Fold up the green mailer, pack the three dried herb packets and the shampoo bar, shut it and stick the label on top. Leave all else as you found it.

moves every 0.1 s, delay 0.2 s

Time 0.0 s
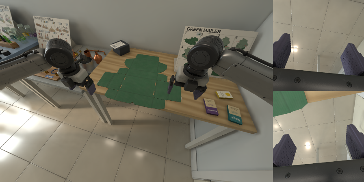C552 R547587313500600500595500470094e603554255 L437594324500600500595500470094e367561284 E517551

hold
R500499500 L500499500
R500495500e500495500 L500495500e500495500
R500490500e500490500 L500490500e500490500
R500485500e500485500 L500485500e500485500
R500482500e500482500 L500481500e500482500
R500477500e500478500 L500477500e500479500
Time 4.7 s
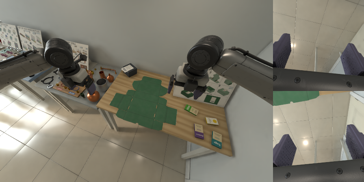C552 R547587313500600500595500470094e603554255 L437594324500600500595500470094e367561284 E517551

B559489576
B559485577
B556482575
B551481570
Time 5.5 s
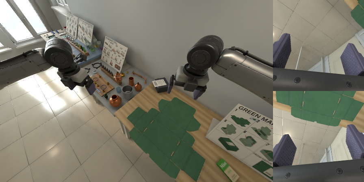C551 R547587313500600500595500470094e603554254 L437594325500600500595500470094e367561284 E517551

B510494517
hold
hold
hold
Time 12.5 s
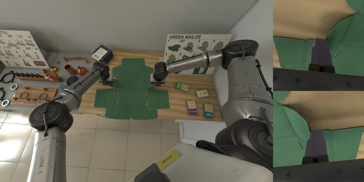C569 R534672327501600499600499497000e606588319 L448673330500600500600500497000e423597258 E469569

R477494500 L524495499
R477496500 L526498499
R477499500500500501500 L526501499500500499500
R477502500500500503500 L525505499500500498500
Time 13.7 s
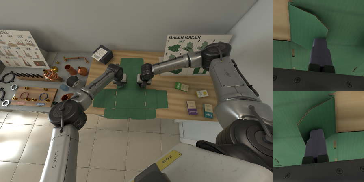C569 R509678328486599500599514497000e589597324 L474678329514599500599486497000e435604260 E469569

R504497500500500499500e501494502 L496497500500500502500
R513482499500500494500 L487482500500500506500
R521476501500500491500 L478476501500500509500
R526478500500500490500 L473478501500500510500
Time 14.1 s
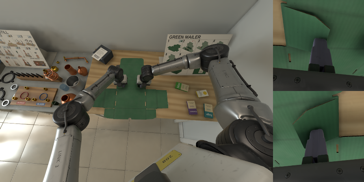C569 R510679328486599500599514497000e589597324 L474679329514599499599486497000e436605260 E469569

R529480499500500492500 L472480501500500508500e484479500
R528479499500500494500 L472479500500500505500
R520477498 L480476499500500503500
R510476496 L489476497
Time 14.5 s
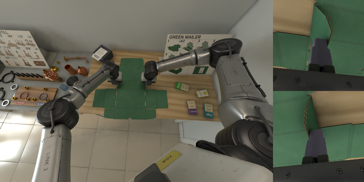C569 R522668327499600500600501497000e597589323 L461668329501600500600499497000e426595260 E469569

R504484497 L496484497
hold
hold
hold
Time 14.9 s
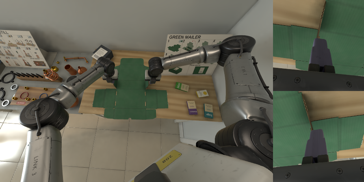C569 R525661326500600500600500497000e601586322 L458662328500600500600500497000e422591259 E469569

hold
R492500493500500500540 L501500481500511500540
R484500487500500500540 L501500460500522500540
R476501480500500500540 L499500443500530500540e459491476
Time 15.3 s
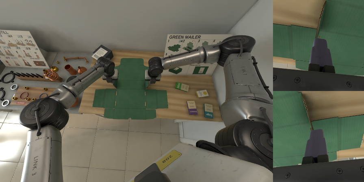C569 R525662326500600500600500497000e601586322 L458662328500600500600500496000e422591259 E469569

R474501479500500500540e474504508 L501500437499534499540e461490475
R473503480500500500540 L506503435499536499540e467492476
R473506482500500500540 L510508435499537500540
R473513483500500500540 L513513435499537500540
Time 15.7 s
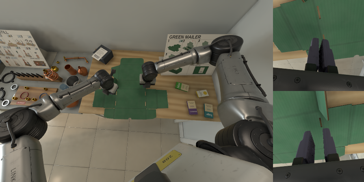C569 R513662317500600500600500497028e590588326 L459662301500600500585500447013e404587248 E469569

R474518486500500500540 L516516436499537499540
R475521489500500500540 L517517437499537499540e492505490
R477523490500500500539 L517517438499536500540e497505495
R482526492 L516517439499536500540
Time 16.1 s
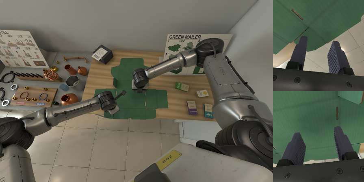C569 R503668312500600500600500497060e580593327 L464667277500600500551499414045e398588243 E469569

R487529494 L516519441499534500535
R493528497 L511527459499524499500
R497525499 L506534479499512499500
R500520501 L502527494499504500500
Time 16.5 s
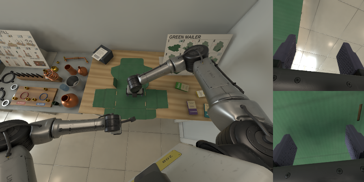C569 R496679309500600500600500497094e570601326 L471675252500600499504499400081e398592241 E469569

R501515501e497505498 L501514499
R501508500 L500505501
hold
hold
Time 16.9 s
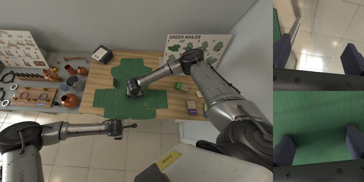C569 R496686309500600500600500497094e568605324 L471685249500600498497498400093e400600240 E469569

hold
hold
hold
L499499499
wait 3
L499503501
L499505504
L500504506
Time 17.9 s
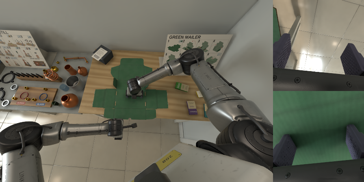C569 R496686309500600500600500497094e568605324 L471685249500600498497498400093e400600240 E469569

L500501507
L500500506
L500499506
L500497506
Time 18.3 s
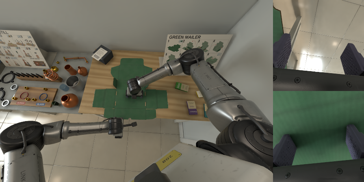C569 R496686309500600500600500497094e568605324 L471686251500600498497498400092e401600240 E469569

R501507500 L500494506
L500491505
R501507499 L500489505
L500486506
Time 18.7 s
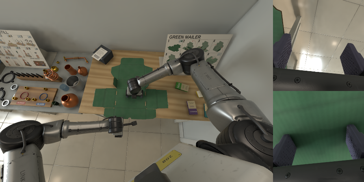C569 R496686309500600500600500497094e568605325 L471685252500600497498497400092e401599241 E469569

L501484508e499486505
L501482510
L501481513
L501480516
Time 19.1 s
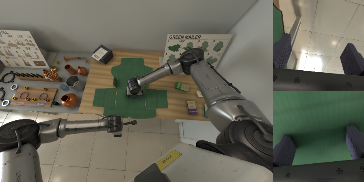C569 R496686309500600500600500497094e568605325 L471680254500600496498496400092e400594243 E469569

L501480517
L501487513
hold
hold
